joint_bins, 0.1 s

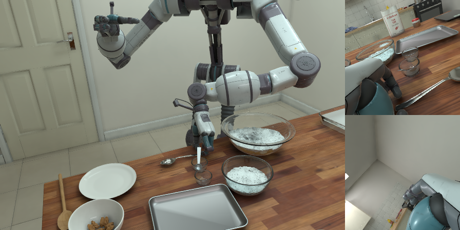R joints 28 45 -6 129 59 -26 87, 631 -165 512, 27 96 7, 96 -27 10, 119, tips 21 -14 152, 30 130 154, 6 130 155. L joints 58 38 -79 108 4 -95 121, 642 145 1, 25 -4 -97, -66 -73 -14, 13, tips 24 -35 132, 26 -83 135, 8 -54 93. Torso joints 530. Camera 1559 468 642, -81 -39 -43, -41 91 -6

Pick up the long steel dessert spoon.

128 128 128 128 128 128 128 255 128 128 128 128 128 128 128 128 128 128 128 129 128 130 129 127 31 128 129 128 128 128 128 128 128 128 128
